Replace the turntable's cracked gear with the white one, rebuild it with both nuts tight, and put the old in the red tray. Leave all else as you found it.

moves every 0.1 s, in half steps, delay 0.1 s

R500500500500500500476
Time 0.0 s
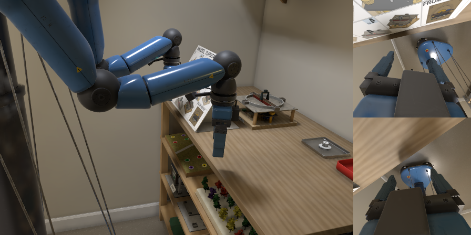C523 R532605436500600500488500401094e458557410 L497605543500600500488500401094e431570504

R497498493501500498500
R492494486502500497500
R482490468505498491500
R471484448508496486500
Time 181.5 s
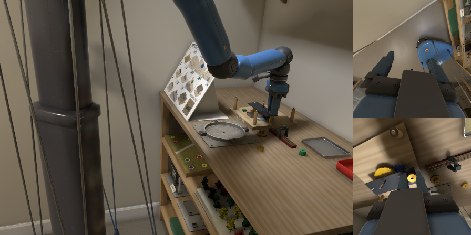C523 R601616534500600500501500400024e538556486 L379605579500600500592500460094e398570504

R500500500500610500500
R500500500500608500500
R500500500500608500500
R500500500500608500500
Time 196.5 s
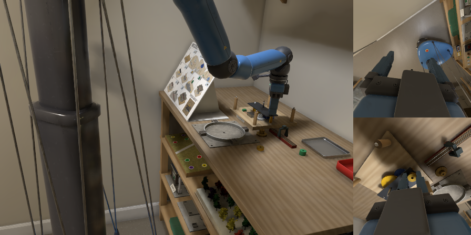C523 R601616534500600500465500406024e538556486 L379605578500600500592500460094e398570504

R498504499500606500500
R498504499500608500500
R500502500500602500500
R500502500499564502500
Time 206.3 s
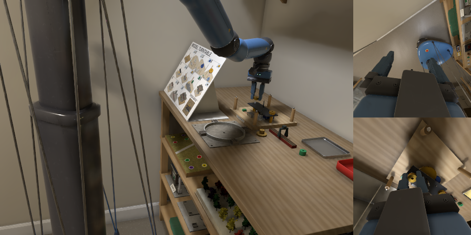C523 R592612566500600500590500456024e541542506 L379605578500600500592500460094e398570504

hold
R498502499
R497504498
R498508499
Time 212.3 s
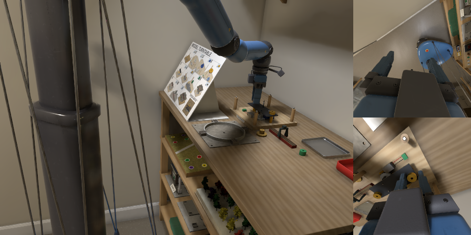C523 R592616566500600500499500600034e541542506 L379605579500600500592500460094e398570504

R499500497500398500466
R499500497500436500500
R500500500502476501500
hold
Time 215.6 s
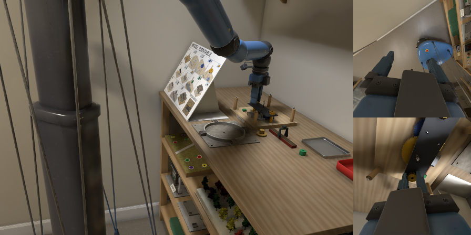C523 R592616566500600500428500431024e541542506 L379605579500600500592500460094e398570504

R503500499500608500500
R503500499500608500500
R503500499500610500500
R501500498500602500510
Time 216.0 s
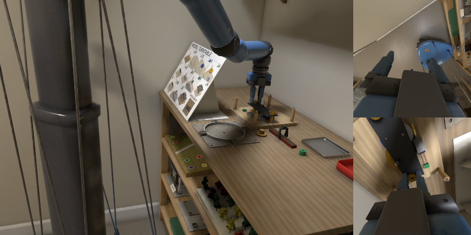C523 R592616566500600500400500506024e541542506 L379605579500600500592500460094e398570504

R501500498500562500500
R501500498500522500500
hold
hold
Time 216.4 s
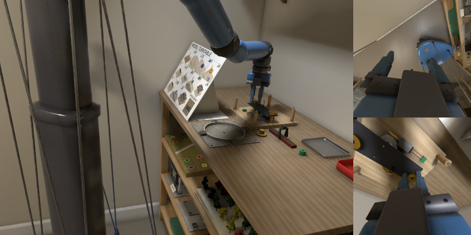C523 R592616566500600500410500544031e541542506 L379605579500600500592500460094e398570504

R500500500
R500500500500492500500
R499500502500454500500
R499498502500412500500
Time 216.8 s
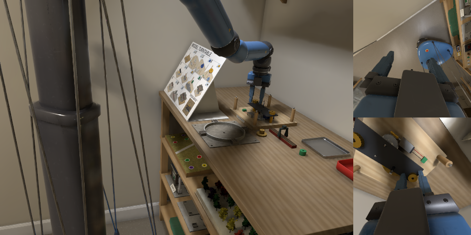C523 R592616566500600500407500537034e541542506 L379605579500600500592500460094e398570504

R500498500500396500500
R501500498500392500500
R500500500500392500500
R500498500500392500500
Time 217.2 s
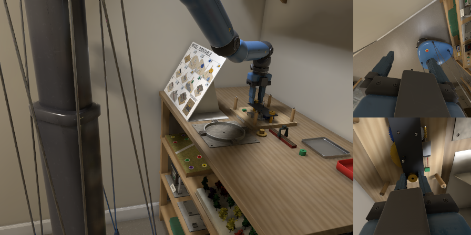C523 R592616566500600500408500461034e541542506 L379605579500600500592500460094e398570504

R498498499500392500500
R498500499500392500500
R500500500500392500500
R500500500500392500500
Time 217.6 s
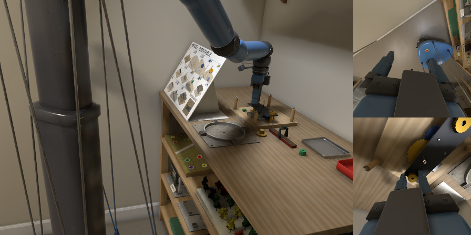C523 R592616566500600500467500406034e541542506 L379605579500600500592500460094e398570504

R500500500500392500500
R500500500500392500500
R500498500500392500500
R500498500500392500500
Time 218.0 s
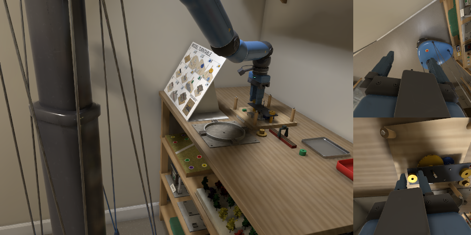C523 R592616566500600500546500411034e541542506 L379605579500600500592500460094e398570504

R498500499500394500500
R500500500500394500500
R500500500500392500500
R501498498500392500500
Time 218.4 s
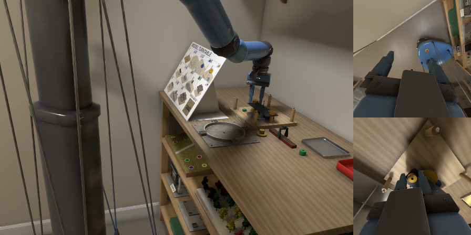C523 R592616566500600500596500473034e541542506 L379605579500600500592500460094e398570504

R501500498500392500500
R500500500500392500500
R500498500500392500500
R500498500500392500500
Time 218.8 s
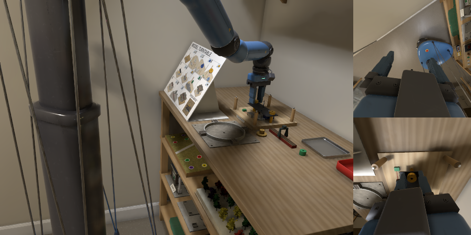C523 R592616566500600500585500552034e541542506 L379605579500600500592500460094e398570504

R500500500500392500500
R498500499500392500500
R498500499500392500500
R500500500500392500500
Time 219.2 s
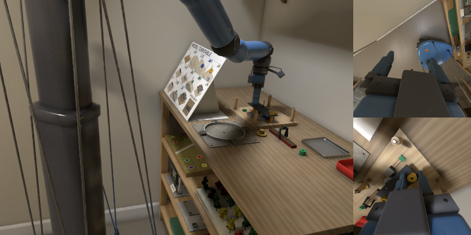C523 R592616566500600500519500598034e541542506 L379605579500600500592500460094e398570504

R500498500500392500500
R500498500500400500466
R500500500500436500500
R500500500500476500500
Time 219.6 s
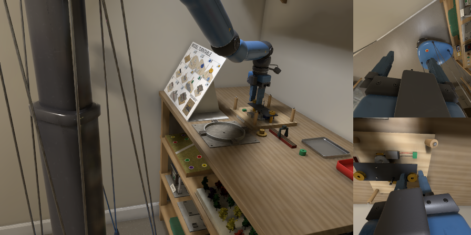C523 R592616566500600500447500585034e541542506 L379605579500600500592500460094e398570504

R500500500500494500500
hold
hold
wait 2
R500500500500546500500
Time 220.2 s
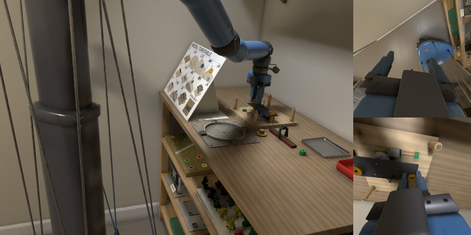C523 R592616566500600500442500581024e541542506 L379605579500600500592500460094e398570504

R500500500500592500500
R500500500501608498500
R500500500501608498500
R500500500500608500500
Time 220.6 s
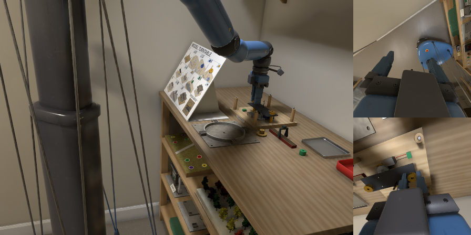C523 R592616566500600500493500600024e541542506 L379605578500600500592500460094e398570504

R500500500500608500500
R499500502500608500500
R499500502500608500500
R499500502500608500500
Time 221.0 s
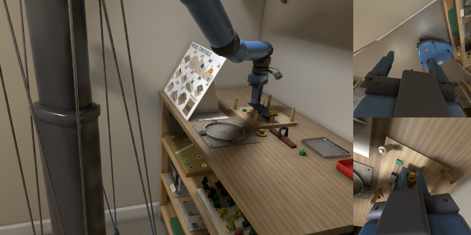C523 R592616565500600500569500573024e541542506 L379605578500600500592500460094e398570504

R501500503500608500500
R501500503501608498500
R501500503501608498500
R501500503500608500500
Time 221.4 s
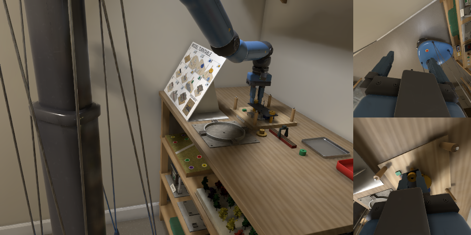C523 R592616565500600500600500499024e541542506 L379605578500600500592500460094e398570504

R502500504500608500500
R503500502501608498500
R503500502501608498500
R503500502500608500500
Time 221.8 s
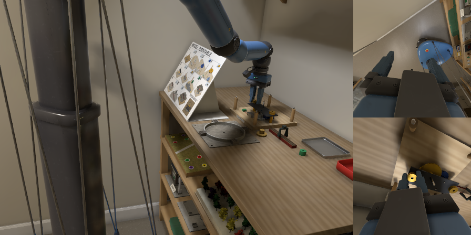C523 R592616565500600500567500426024e541542506 L379605578500600500592500460094e398570504

R503500502500608500500
R503500502499610497500
R503500502499610497500
R504500500500608500500
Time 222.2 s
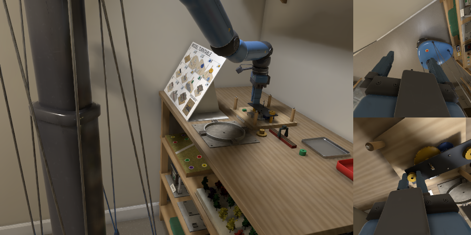C523 R592616566500600500491500400024e541542506 L379605578500600500592500460094e398570504

R503500499500608500500
R503500499500608500500
R503500499500608500500
R503500499500608500500
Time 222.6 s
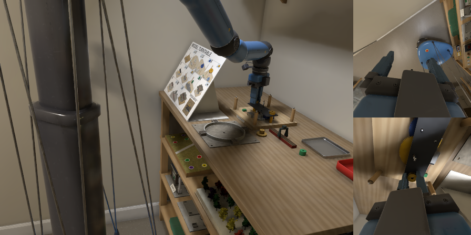C523 R592616566500600500421500439024e541542506 L379605579500600500592500460094e398570504

R503500499498608499500
R501500498498608499500
R501500498500600500510
R501500498500562500500
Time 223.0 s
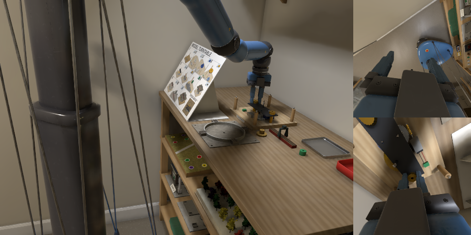C523 R592616566500600500401500517024e541542506 L379605579500600500592500460094e398570504

R501500498500522500500
hold
hold
hold
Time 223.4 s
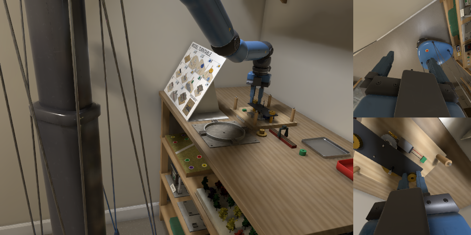C523 R592616566499600500410499543024e541542506 L379605579500600500592500460094e398570504

hold
hold
hold
hold
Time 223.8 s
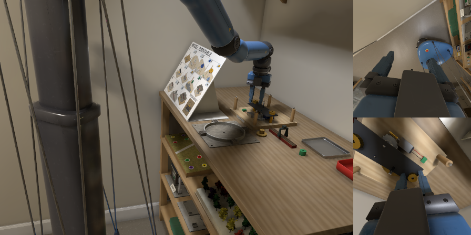C523 R592617566499600500410499543034e542542506 L379605579500600500592500460094e398570504

R500500500500492500500
R500500500500454500500
R500498500500414500500
R500498500500396500500
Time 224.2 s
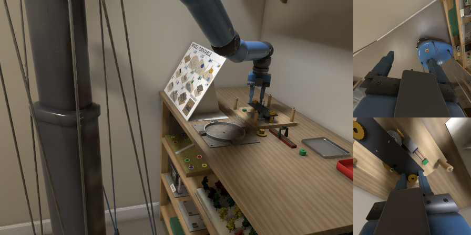C523 R592617566499600500402499520034e542542506 L379605579500600500592500460094e398570504

R500500500500392500500
R498500499500392500500
R498498499500392500500
R500500500500392500500
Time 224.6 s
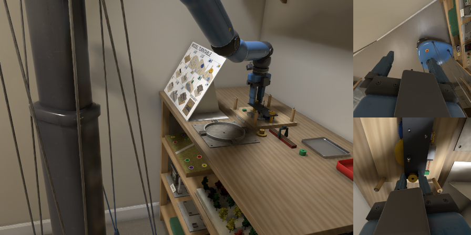C523 R592617566500600500418500442034e541542506 L379605579500600500592500460094e398570504

R500500500500392500500
R500498500500392500500
R500500500500394500500
R500500500500394500500
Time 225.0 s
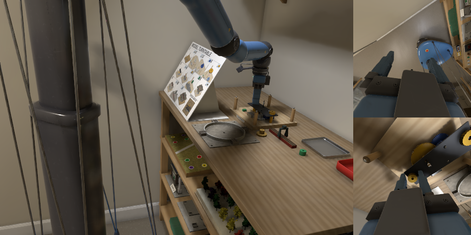C523 R592617566500600500487500401034e541542506 L379605579500600500592500460094e398570504

R500500500500392500500
R500498500500392500500
R500498500499392502500
R500500500499392502500
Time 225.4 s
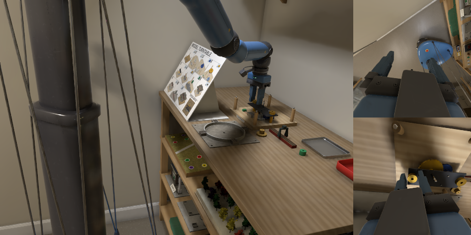C523 R592617566500600500563500422034e541542506 L379605579500600500592500460094e398570504

R500500500500392500500
R498500499500392500500
R498498499500392500500
R500498500500392500500
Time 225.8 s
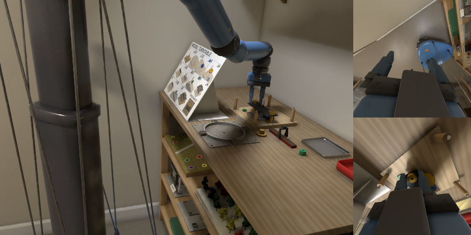C523 R592617566500600500600500494034e541542506 L379605579500600500592500460094e398570504

R500500500500392500500
R500500500500392500500
R500500500500392500500
R500500500500392500500
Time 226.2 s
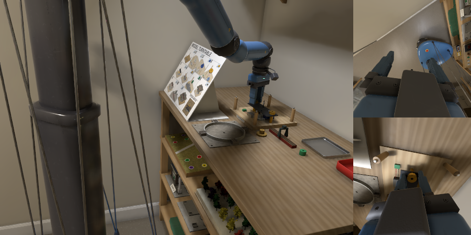C523 R592617566500600500572500569034e541542506 L379605579500600500592500460094e398570504

R500498500500392500500
R500498500500392500500
R500500500500392500500
R500500500500392500500
